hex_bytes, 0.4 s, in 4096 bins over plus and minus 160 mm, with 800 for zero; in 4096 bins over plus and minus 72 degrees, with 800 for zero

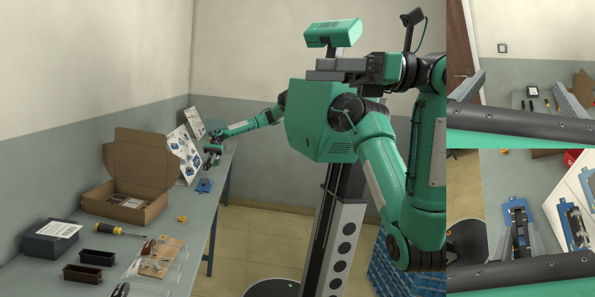R -38 504 1483, -21 60 -77, -96 0 26, 25. L 172 -19 518, -98 7 16, 17 13 98, 110. Base. Camera 623, 3 27 96, 100 -9 0

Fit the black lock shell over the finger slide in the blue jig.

93277FB148957FE782FFF7FE7FC801800800800000800800800
